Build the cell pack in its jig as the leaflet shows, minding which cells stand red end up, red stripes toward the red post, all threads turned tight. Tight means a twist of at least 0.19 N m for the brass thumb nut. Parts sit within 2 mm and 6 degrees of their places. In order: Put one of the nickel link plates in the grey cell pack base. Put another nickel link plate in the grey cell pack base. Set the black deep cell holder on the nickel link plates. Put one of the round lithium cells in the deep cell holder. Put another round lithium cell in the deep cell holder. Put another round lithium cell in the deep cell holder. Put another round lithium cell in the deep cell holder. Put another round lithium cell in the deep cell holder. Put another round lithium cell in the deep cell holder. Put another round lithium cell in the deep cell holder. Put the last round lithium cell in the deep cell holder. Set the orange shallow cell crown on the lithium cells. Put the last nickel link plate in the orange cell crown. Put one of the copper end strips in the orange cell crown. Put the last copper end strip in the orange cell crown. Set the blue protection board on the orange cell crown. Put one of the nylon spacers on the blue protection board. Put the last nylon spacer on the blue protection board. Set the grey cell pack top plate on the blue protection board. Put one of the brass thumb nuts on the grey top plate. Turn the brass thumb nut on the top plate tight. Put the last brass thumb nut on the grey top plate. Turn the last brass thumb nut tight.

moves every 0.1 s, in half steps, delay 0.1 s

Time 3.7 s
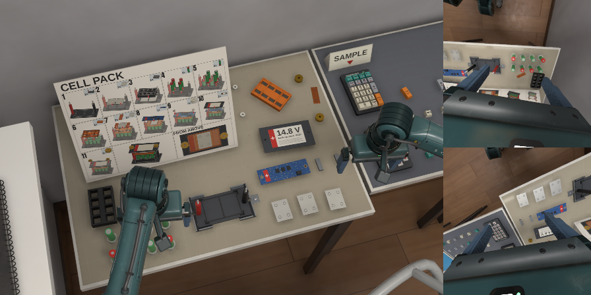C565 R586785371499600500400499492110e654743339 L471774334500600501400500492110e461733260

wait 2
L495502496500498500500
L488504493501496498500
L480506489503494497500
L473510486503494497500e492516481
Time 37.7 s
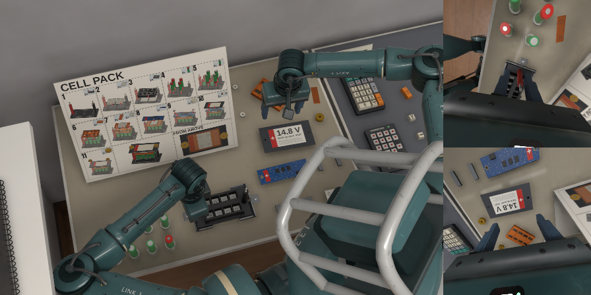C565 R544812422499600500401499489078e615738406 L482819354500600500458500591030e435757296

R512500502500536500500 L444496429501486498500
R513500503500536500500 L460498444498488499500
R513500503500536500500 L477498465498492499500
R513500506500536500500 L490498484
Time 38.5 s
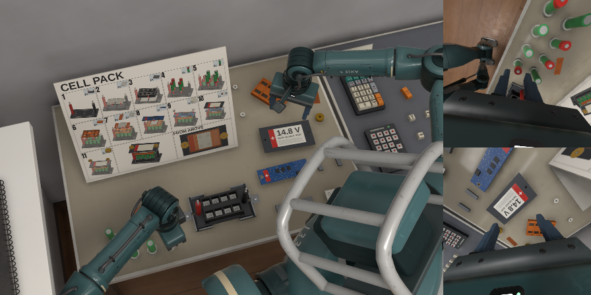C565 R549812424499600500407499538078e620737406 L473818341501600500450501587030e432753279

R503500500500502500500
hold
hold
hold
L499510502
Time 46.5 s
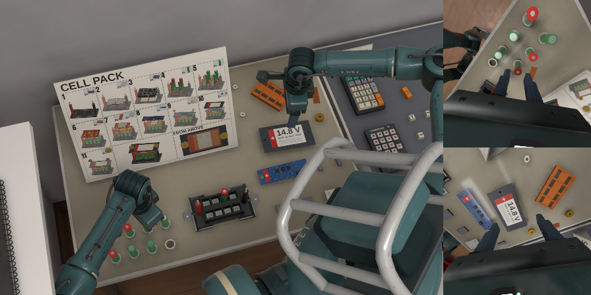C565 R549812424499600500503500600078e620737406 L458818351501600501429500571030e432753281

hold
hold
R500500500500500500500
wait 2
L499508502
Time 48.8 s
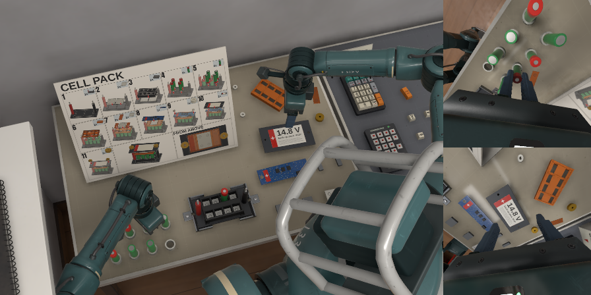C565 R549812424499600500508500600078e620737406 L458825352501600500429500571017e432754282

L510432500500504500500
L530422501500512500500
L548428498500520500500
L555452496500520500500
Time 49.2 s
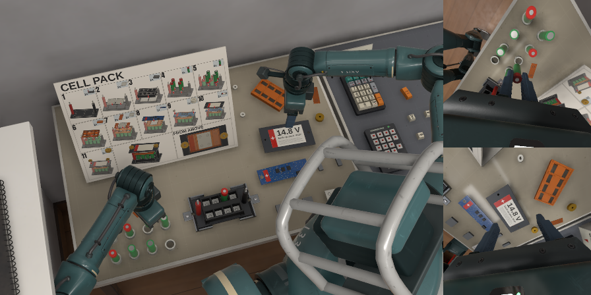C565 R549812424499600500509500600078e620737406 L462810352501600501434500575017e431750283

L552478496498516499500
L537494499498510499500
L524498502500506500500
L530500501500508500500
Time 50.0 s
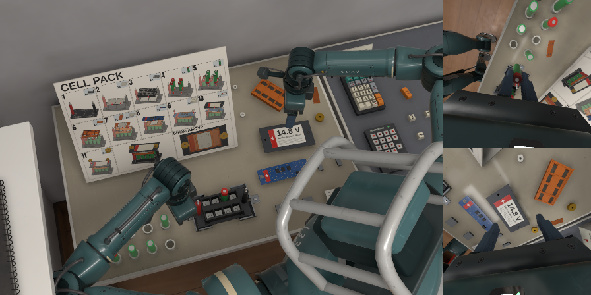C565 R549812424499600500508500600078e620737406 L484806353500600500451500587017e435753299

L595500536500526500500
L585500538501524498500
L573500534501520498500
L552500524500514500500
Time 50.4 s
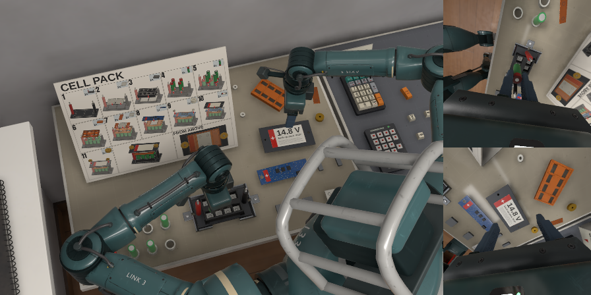C565 R549812424499600500509500600078e620737406 L503806360501600500468500595017e444756317

L531500515502510501500
L514500509
L503500503
hold
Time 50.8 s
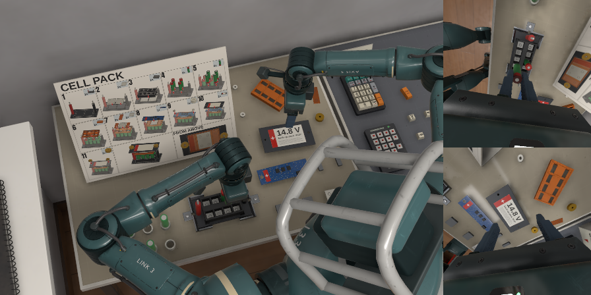C565 R549812424499600500508500600078e620737406 L509806363500600501474499597017e447757321

hold
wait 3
L500510500
L500522500
L498540499
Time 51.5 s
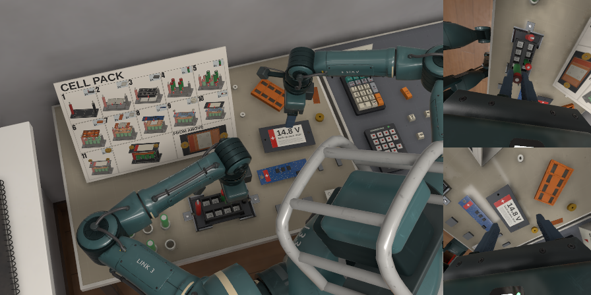C565 R549812424499600500509500600078e620737406 L509807363500600501474499596017e447758321

L498554499
L500554500
L500546500
L500538500e503510497
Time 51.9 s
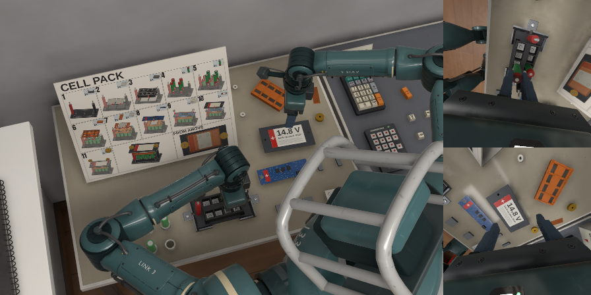C565 R549812424499600500509500600078e620737406 L509818363500600501474500596017e448763319

L500530500
L500522500
L500518500
L500510500
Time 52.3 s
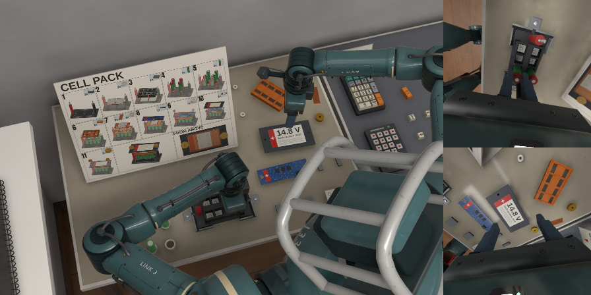C565 R549812424499600500509500600078e620737406 L509824363500600501474499596017e448764319

L500504500
hold
hold
L500502500498500499510
L500502500498500499505
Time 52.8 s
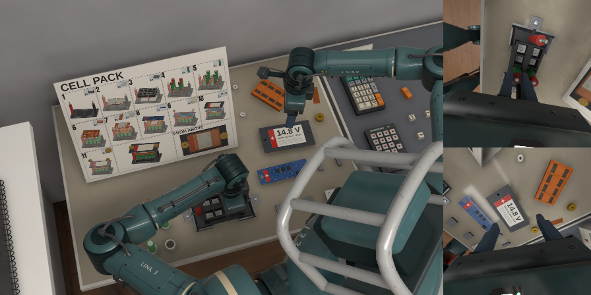C565 R549812424499600500509500600078e620737406 L509825363500600501474499596018e448765319

hold
hold
hold
hold
R500508510500506500500 L500490500
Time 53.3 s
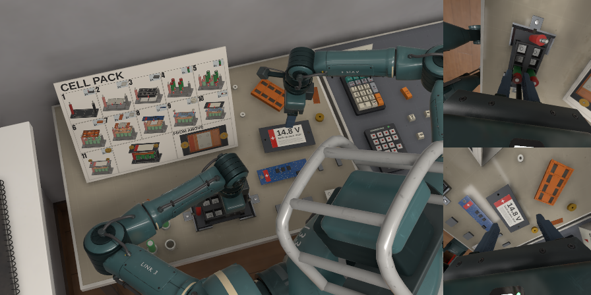C565 R549812424499600500508500600078e620737406 L509825363501600500474500596022e448765319

R498518524500514500500 L498474499
R496532540500526500500 L496452499500498500500
R494540552500534500500 L487436497500494500508
R493546559500538500500 L458442492500484500500
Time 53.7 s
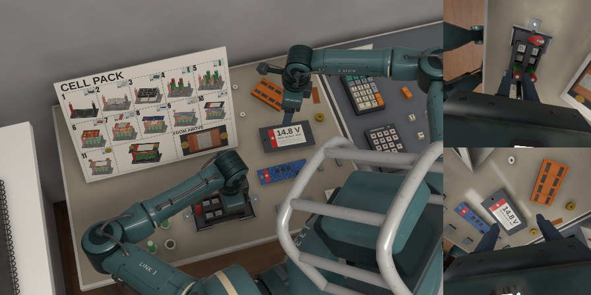C565 R548817430499600500522500597078e616741406 L508818363501600500473500596022e446761319

R494546562500538500500 L427458485500472500500
R493546559500538500500 L410482478500466500500
R493544556500536500500 L404498476500464500500
R496534546501528498500 L401508476498464499500
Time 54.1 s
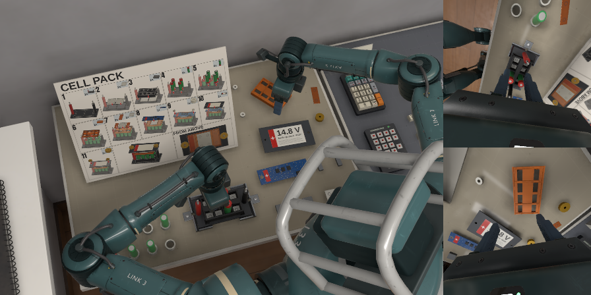C565 R547827443499600499549501587078e606748405 L492811359501600501453500588030e437756304

R498522532503520500500 L401510476498466499500
R497510516 L401510476500466500500
R499504504 L401508476499466502500
R500500500500500500500 L401508476499466502500e486476437
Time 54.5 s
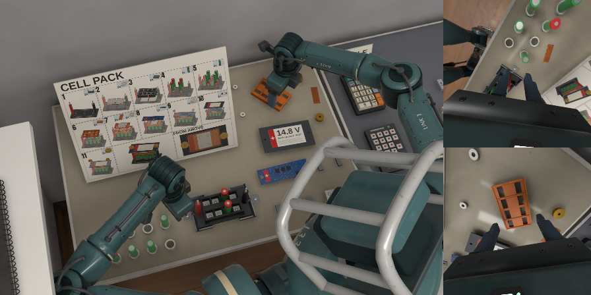C565 R546831449499600500559501580078e602751405 L471812354501600500432501573030e432753287

L404510476500466500500
L414512479500468500500
L427516482500474500500
L456520490499484502500
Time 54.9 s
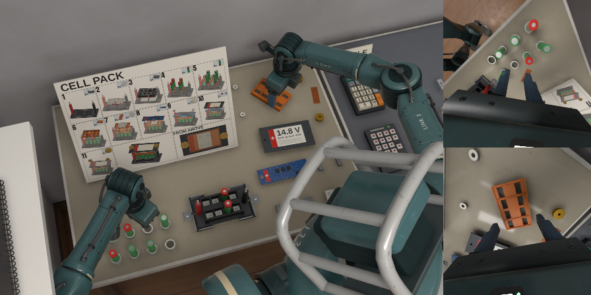C565 R546831448499600499559501580078e602751405 L451815349501600500416501555030e431750277

L480522496
L496514499500498500500
hold
hold
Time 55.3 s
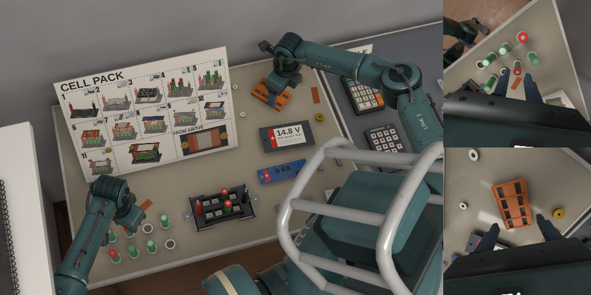C565 R546831449499600500559501580078e602751405 L447818348501600500413501550030e431750276

hold
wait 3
L500508503
L499518504
L497530503
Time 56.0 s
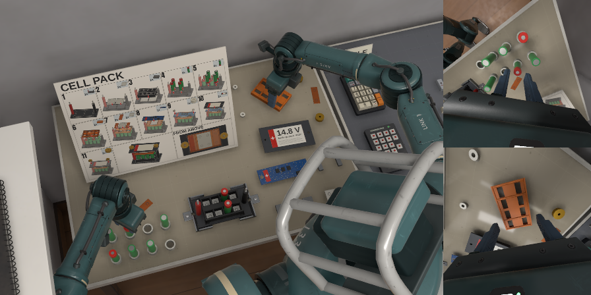C565 R546831449499600500559501580078e602751405 L447819349501600500413501550030e431751276

L497536500
L500530500
L500518500
L500508500
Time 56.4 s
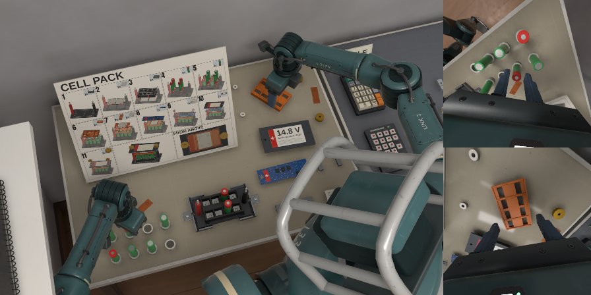C565 R546831449499600500559501580078e602751405 L447826349501600500413501550030e432753277

hold
hold
L500500500500500500480
hold
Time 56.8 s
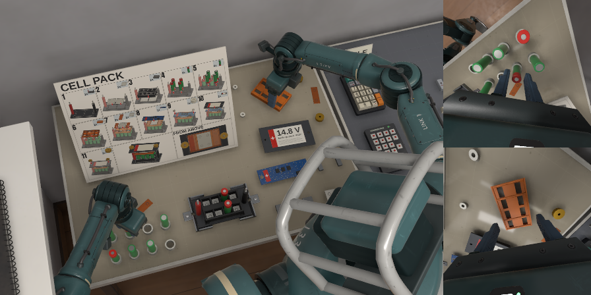C565 R546831449499600500559501580078e602751405 L447826349501600500413501550030e432753277

hold
hold
hold
hold
L500486500
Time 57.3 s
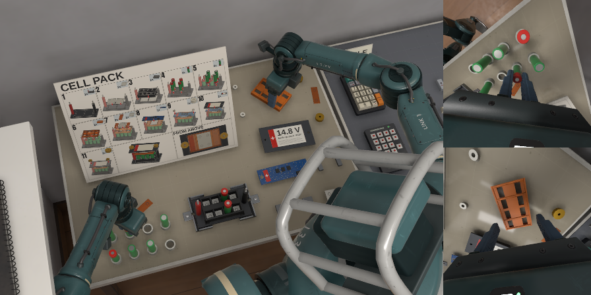C565 R546831449499600500559501580078e602751405 L447826349501600500413501550017e432753277

L503472503500502500500
L513456516500510500500
L526448534500518500500
L543454555500528500500
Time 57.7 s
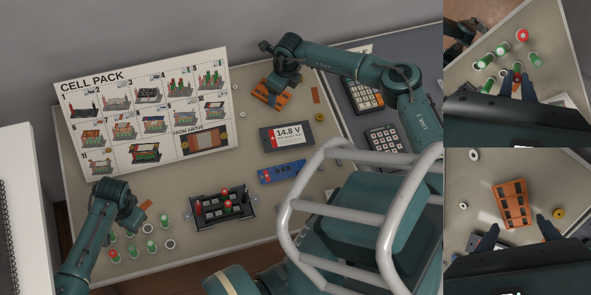C565 R546831448499600500559501580078e602751405 L449819351501600500416501554017e431752280

L555468568500534500500
L566472571500536500500e513502583
L573472562500536500500e517498581
L581472546502538501500e520498573
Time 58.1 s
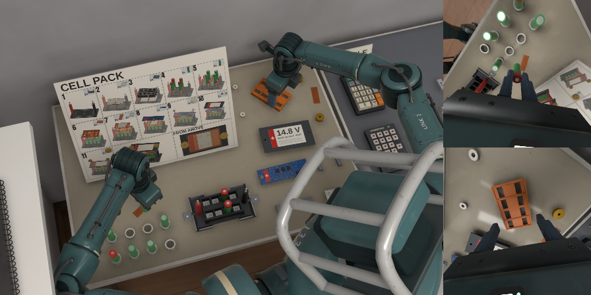C565 R546831449499600500559501580078e602751405 L461812365501600500432501573017e434753297

L588472531502538501500e519498559
L594472512501536498500
L598474497500536497500
L590478491500534500500
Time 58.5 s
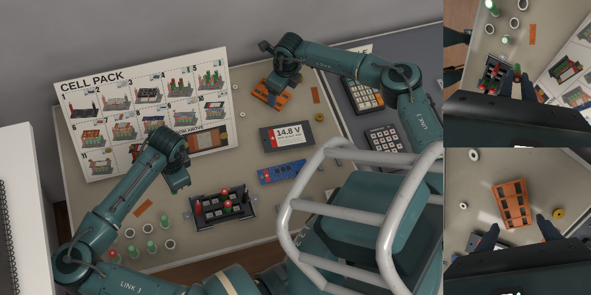C565 R546831449499600499559501580078e602751405 L481806370501600500455500589017e438753309

L578484489500530500500
L553502492500522500500
L524516496
L507516498498504499500
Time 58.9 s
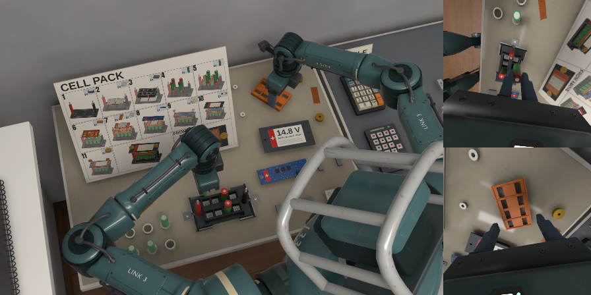C565 R546831449499600499559501580078e602751405 L495804368500600500473500596017e442754315

L503506500
L502500501500500500500
hold
hold
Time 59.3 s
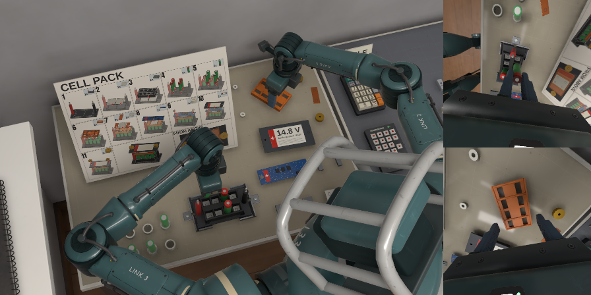C565 R546831449499600500559501580078e602751405 L496806368501600500474500597017e442754315

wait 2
L500510500503500500500
L500522500
L498540499
L500554500
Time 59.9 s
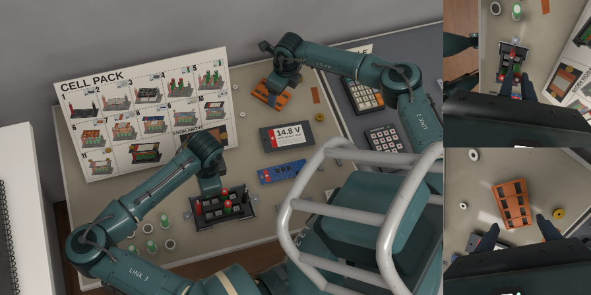C565 R546831449499600500559501580078e602751405 L495810368501600501474499597017e442756314

L500556500
L500546500
L498538499
L500530500
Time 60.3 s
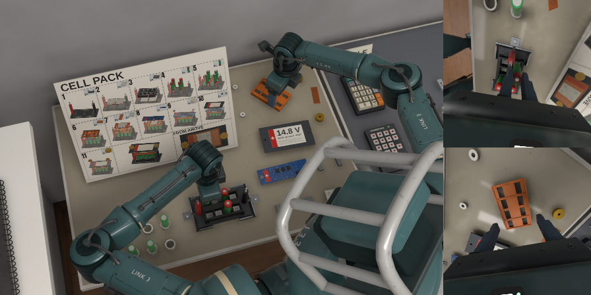C565 R546831449499600500559501580078e602751405 L495821368501600501474499597017e443761314

L500524500
L500520500
L500510500
L500502500
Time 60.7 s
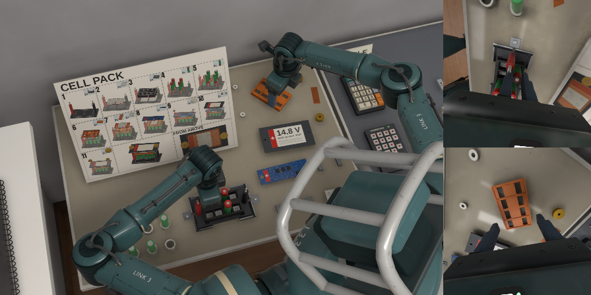C565 R546831449499600500559501580078e602751405 L495825368501600501474499597017e444763313

hold
hold
L500502500500500500510
L500502500500500500505
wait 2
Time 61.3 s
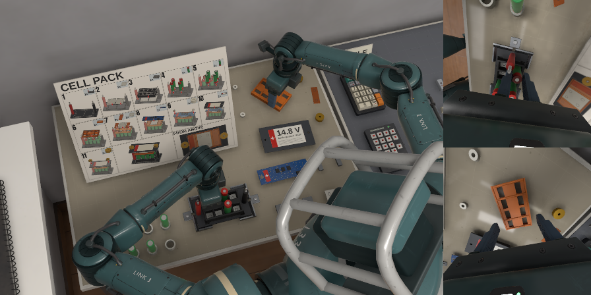C565 R546831449499600499559501580078e602751405 L496825368501600501474499597022e444763313

hold
hold
L500488500
L498472499e493482502
L496448499e489470501
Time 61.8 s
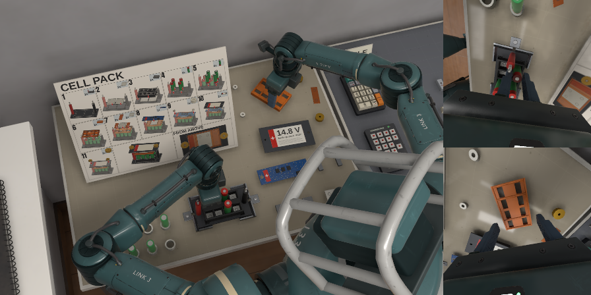C565 R546831449499600500559501580078e602751405 L495822368501600501474499597022e443761314

L489432494500496500508
L468430479500484500500
L442442463500472500500
L424472451498466499500
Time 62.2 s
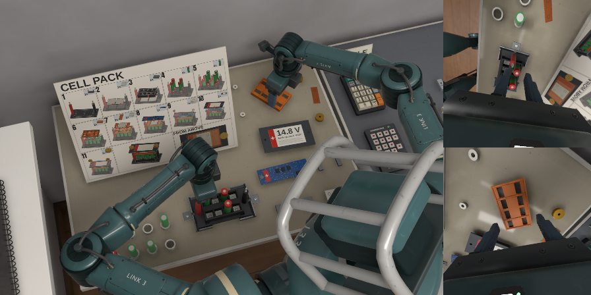C565 R546831449499600499559501580078e602751405 L489809364501600502463499593030e438754307

R500500500 L418500446498466499500
L415516443498466499500
L413522442500466500500
L413524442500466500500
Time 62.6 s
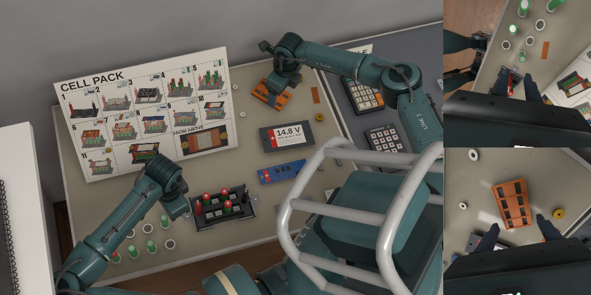C565 R546831449499600499559501580078e602751405 L470810352501600501441500581030e432752286

L415522443499466502500
L413522445497466500500
L415522446498466499500
L424520448500470500500
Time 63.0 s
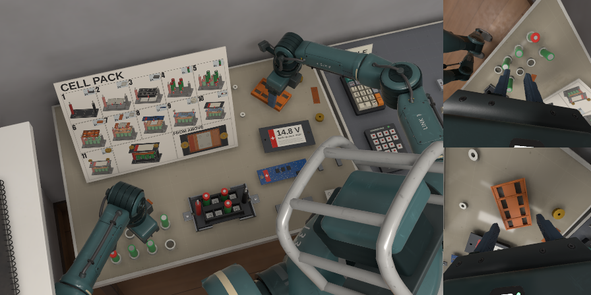C565 R546831449499600499559501580078e602751405 L451815340501600501422501563030e431748268

L431518454499474502500
L450512467499482502500
L470508480500488500500
L488504493
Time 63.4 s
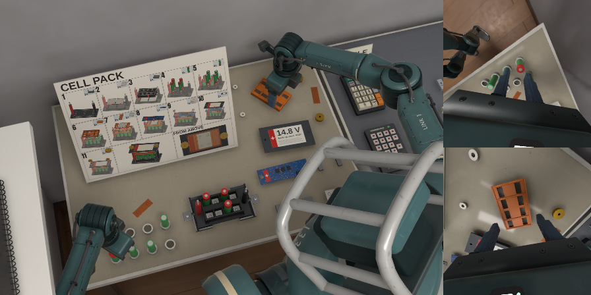C565 R546831449499600499559501580078e602751405 L440818332501600501414500551030e432745260

L497500497
hold
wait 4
L497510503
L495520503
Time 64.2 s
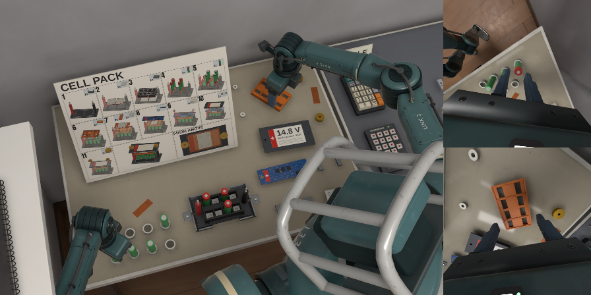C565 R546831449499600500559501580078e602751405 L440818332501600501414500550030e432745260

L496530502
L499534502
L500528500
L500518500
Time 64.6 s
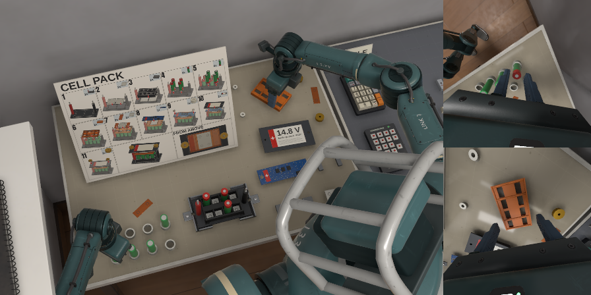C565 R546831449499600500559501580078e602751405 L439825333501600501414500550030e432747261

L500508500
hold
L500500500
L500500500500500500480
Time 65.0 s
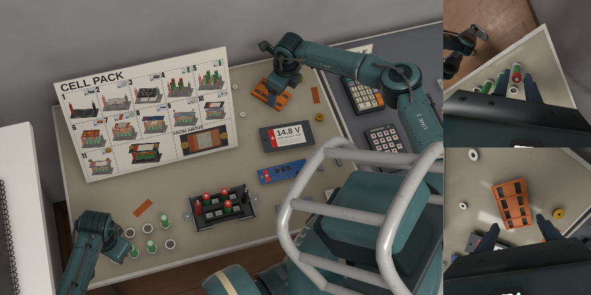C565 R546831449499600500559501580078e602751405 L439826333501600501414500550030e432748261

hold
hold
hold
hold
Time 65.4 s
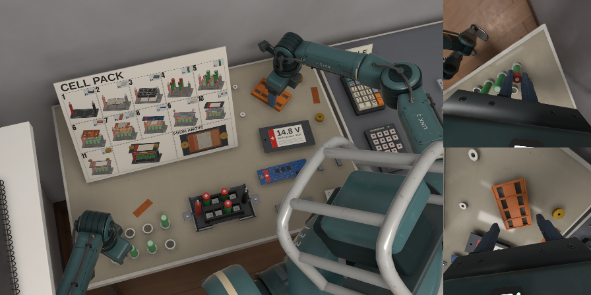C565 R546831449499600500559501580078e602751405 L439826333501600501414500550017e432748261

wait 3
L500486500
L500470500
L503442503500502500500
L515422507500506500500
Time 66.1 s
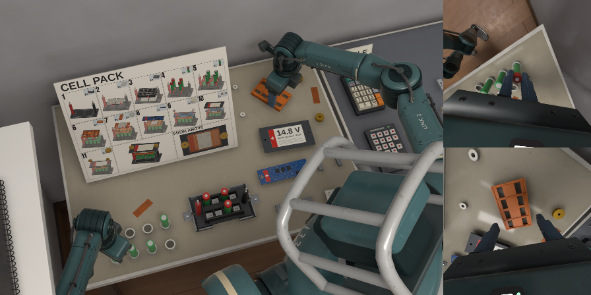C565 R546831449499600500559501580078e602751405 L439820333501600501414500551017e432746260

L537416517500518500500e496480512
L560422528500530500500
L579442539500534500500
L593466544498534499500
